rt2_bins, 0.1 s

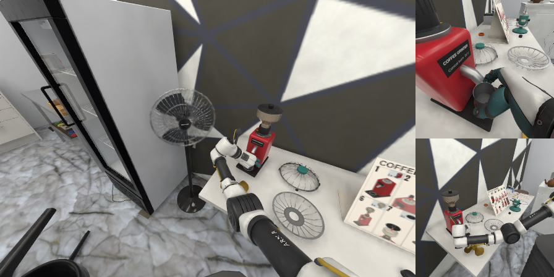R 589 -402 65, 39 -45 -80, -75 -66 0, 68, tips 15 5 125, 23 88 125, 6 89 126, -10 40 66, -21 39 60. Base. Camera 104 -25 641, 78 -20 -60, -24 -97 1

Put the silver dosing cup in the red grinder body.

0 125 132 135 128 128 128 74 128 128 128 128 128 128 128 128 128 128 128 128 128 128 128 128 128 128
